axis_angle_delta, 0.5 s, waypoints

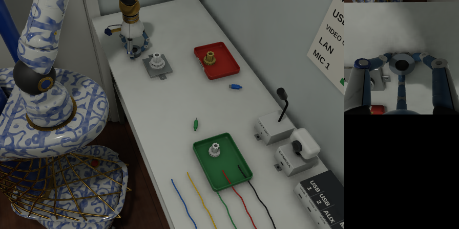R 281 351 17, 0 0 -100, 9 100 0, 53, tips 0 -34 147, 31 18 147, -29 17 147. Base. Camera 471 -611 888, -2 60 -80, 100 6 2

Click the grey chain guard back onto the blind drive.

position: 0.0 0.0 1.4; rotation: 0.05 -0.32 0.95 0.5; gripper: 3.6; thumb: 0.0 2.2 -0.9; index: -2.8 -1.6 -1.3; middle: 2.7 -1.7 -1.4
base: 0.0 0.0 0.0
